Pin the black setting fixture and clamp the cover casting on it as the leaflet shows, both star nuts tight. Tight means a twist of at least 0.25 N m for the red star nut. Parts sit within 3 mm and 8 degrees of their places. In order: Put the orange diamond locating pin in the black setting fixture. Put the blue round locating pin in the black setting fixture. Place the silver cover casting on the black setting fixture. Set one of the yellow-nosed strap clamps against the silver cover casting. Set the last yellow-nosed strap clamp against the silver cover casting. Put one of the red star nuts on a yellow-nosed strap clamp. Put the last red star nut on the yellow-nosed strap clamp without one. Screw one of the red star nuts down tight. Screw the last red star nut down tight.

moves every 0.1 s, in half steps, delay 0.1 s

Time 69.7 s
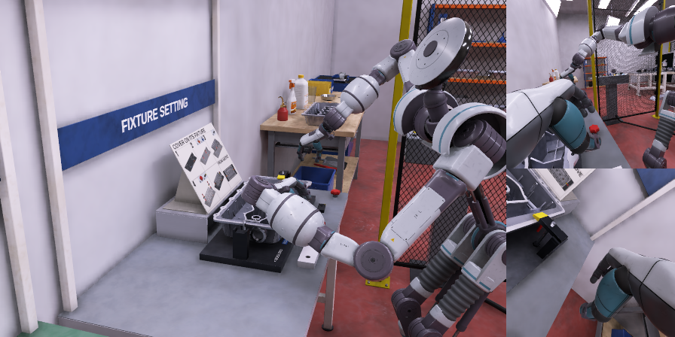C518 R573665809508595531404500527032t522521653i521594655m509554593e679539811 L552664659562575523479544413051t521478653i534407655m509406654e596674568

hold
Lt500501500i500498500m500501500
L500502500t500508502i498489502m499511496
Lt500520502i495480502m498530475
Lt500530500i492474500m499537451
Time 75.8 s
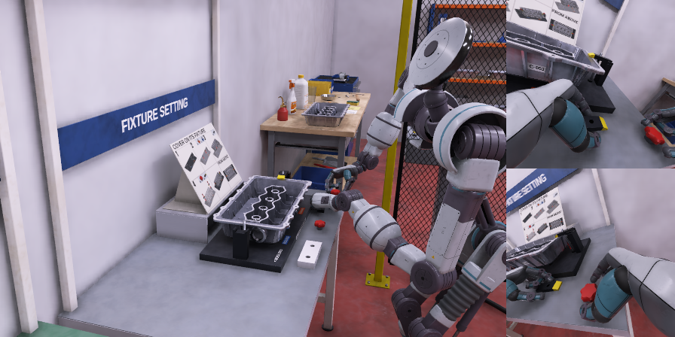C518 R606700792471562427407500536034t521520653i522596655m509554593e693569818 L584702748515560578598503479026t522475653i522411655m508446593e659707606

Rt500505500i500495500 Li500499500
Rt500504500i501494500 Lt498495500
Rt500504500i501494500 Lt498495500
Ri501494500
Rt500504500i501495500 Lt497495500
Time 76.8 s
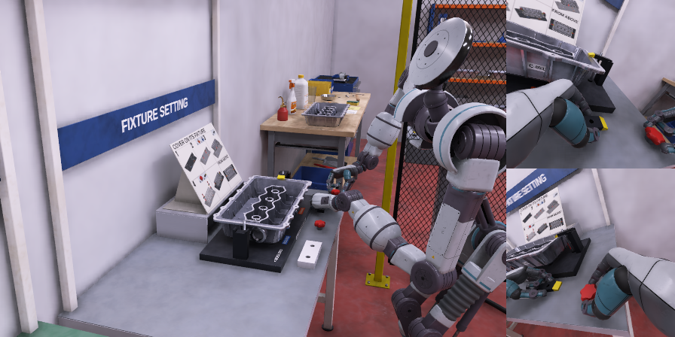C518 R606700792471562427407500536021t521528653i523585655m509554592e693569818 L583703749515560578598503479015t524464653i523412655m508446593e659707606

Rm500500496 Lt498497500
Rt501515497i502486497m500500496
Rm500500496 Lt498499500i500502500
Rm500500496 Lt498494498i500508499m500500497
Rt502514497m500500496 Lt499489496i502513497m500501496
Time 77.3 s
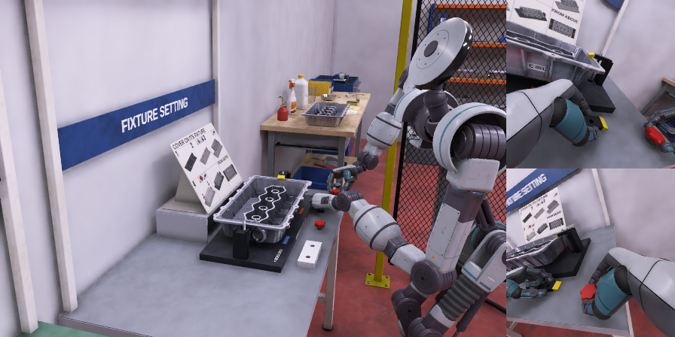C518 R606700792471562427407500536019t521530653i523584655m509554586e693569818 L583703749516560578598503478013t524463654i523412655m508446593e659707606

Lt499487496i502513497
Rm500500496 L500502500t499486496m500500496
L500500500t498487497m500500496
Lm500500496
Rm500502498 Lm500500496
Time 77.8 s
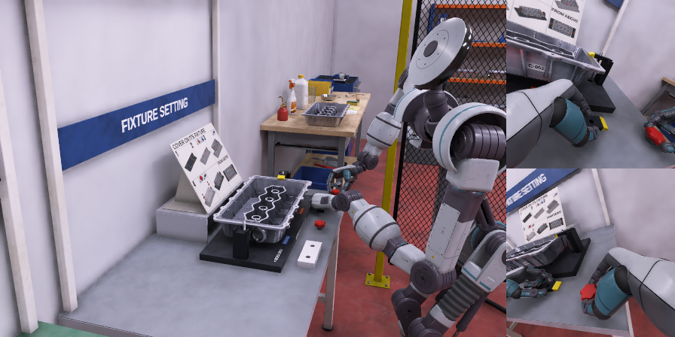C518 R606700792471562427407500536018t522530653i523584655m509554580e693569818 L583703749516560578598503478011t524462653i523415654m509446586e659707606

hold
Lt499487496m500500496
hold
Lm500499497
hold
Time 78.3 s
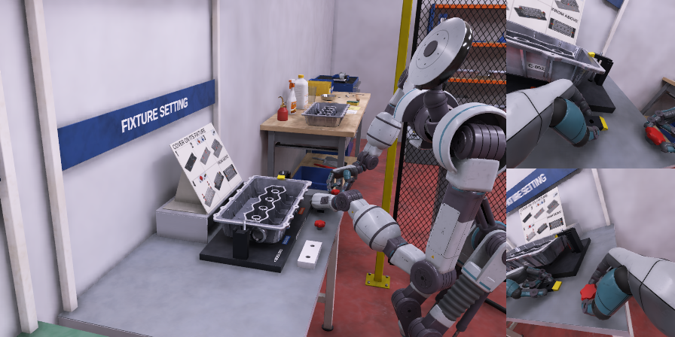C518 R606700792471562427407500536019t522530653i523584655m509556579e693569818 L583703749516560578598503478011t524461653i523414654m509446580e659707607

hold
R500484500 L500484500m500499499
R498464500 L500468498e469496491
R485444495e527464486 L504448487e452494473
R467434490e523462486 L512440466500502500500e467496466
R440434484e508472491 L527450438e501502449
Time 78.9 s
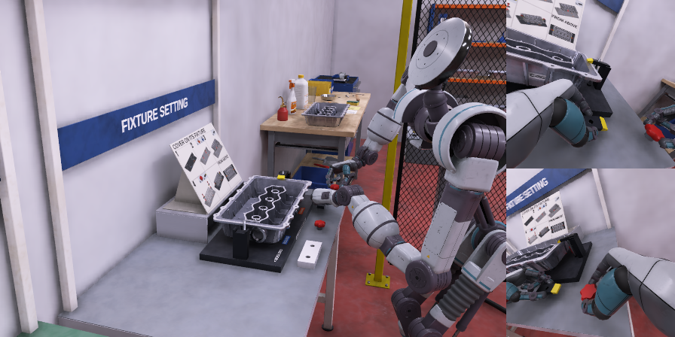C518 R603692791471562427407500536019t521530653i523584655m509556579e697564816 L584695747516561578598503478012t521461653i523414654m509444579e654707604

R417442478e490484498 L537466415e521504426
R405446476e481494503 L541478405500502500500t503487497e529504412
R403444475e479496504 L539476403e528498409
R405444476e475498506 L537476401e532496410
R405444476e470500507 L533474400500502500500e541492416
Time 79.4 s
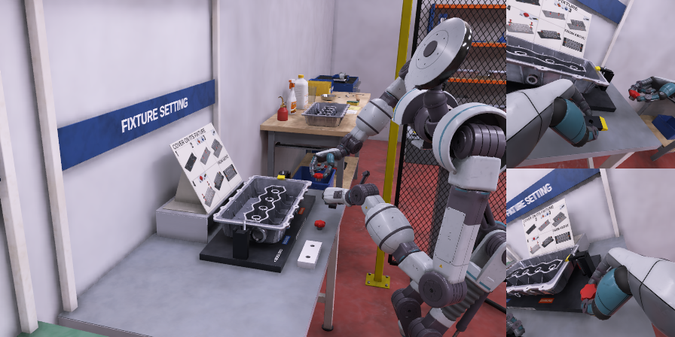C518 R580676785472562426407500536019t521530653i523584655m509556579e694559816 L594687723516561578597503478012t522461653i523414654m509444579e659707585

R405446476e466502506 L524476399
R403446475e460502507 L510474396500504500500
R403446475e456500507 L496474396
R403446475e452500506 L483470398
R407454476500502500500e446502505 L471472400
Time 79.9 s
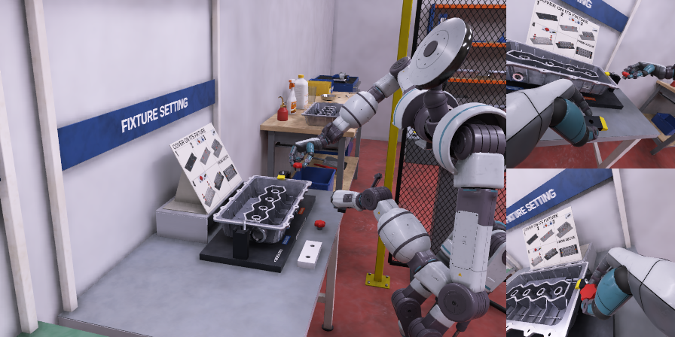C518 R554661779472562426407500536019t521530653i523584655m509556579e683559818 L597680696517561578597503476012t522461653i523414654m509444579e665703560

R416466480e446506505 L460470402
R447496487e464522508 L449470408500502500500
R478522496 L442472413
R496520501 L435474418500502500500t503487496i501512498
R502508500 L432474421
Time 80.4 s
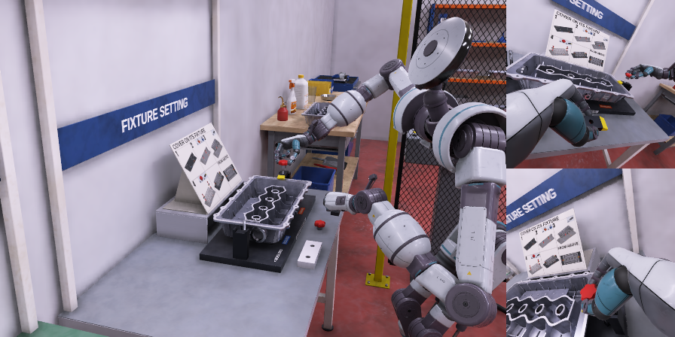C518 R539659775472562427407501537019t521530653i523584655m509556579e672562819 L585673671518561577597503475012t522461653i523414654m509444579e657689533

L423472426
L418476431500502500500
L413478436
L411476442
L409478448
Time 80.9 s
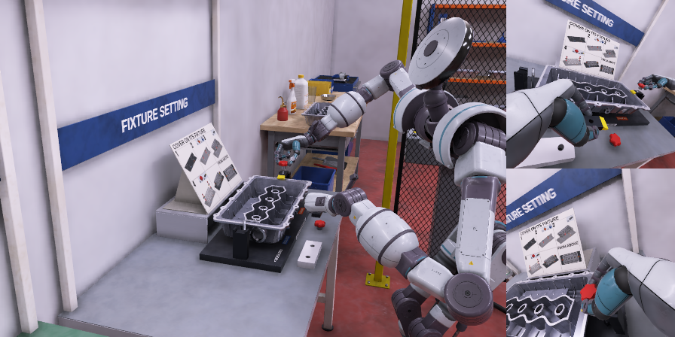C518 R539659775471562427407500537019t522530653i523584655m509556579e672563819 L564667653519561577596503473011t523460653i522413655m509444579e646673517

L407480454
L404482457
L401482461
L399482464500500502500
L398482468500502502500
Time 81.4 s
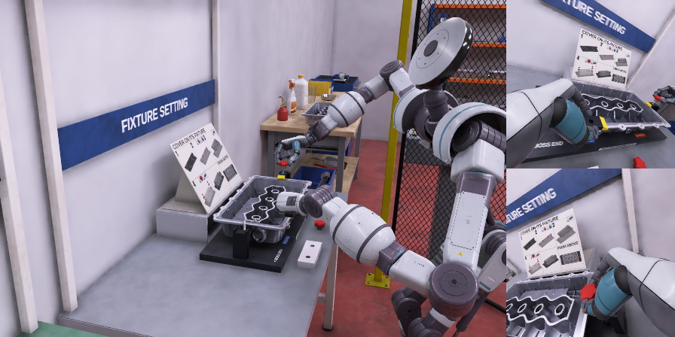C518 R539659775471562427407500537019t522530653i523584655m509556579e672563819 L538662641520561577596503473011t523460653i522413655m509444579e633665514

L400484471
L400484471
L400484469
L400486469
L405494472
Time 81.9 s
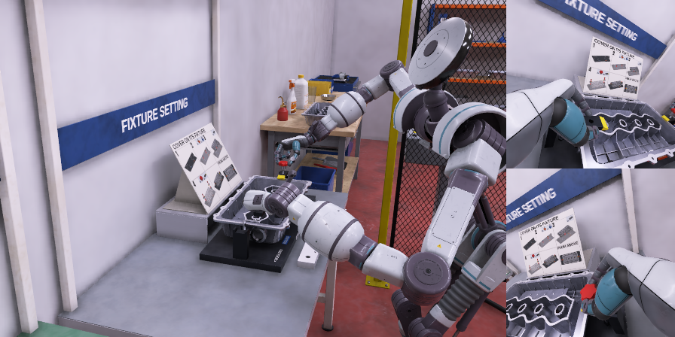C518 R539659775471562427407500537019t522530653i523584655m509556579e672563819 L510657633521561577596503471011t523460653i522413655m509444579e617661521

L419504476
L452518486500500502500
L483526495
L500520500
L502506498
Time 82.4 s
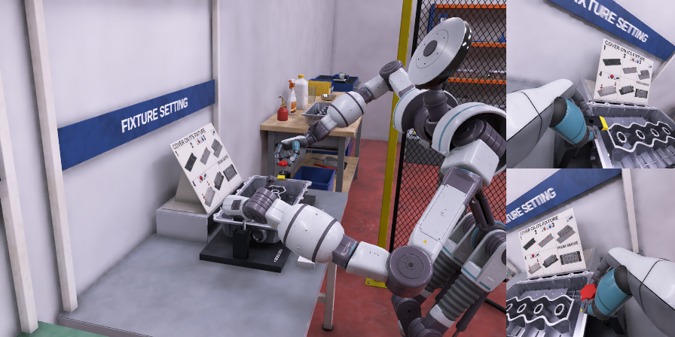C518 R539659775471562427407500537019t522530653i523584655m509556579e672563819 L496661629521561577596503471011t523460653i522413655m509444579e608660528

hold
hold
hold
hold
L508504499496496499500
L514510498494494501500
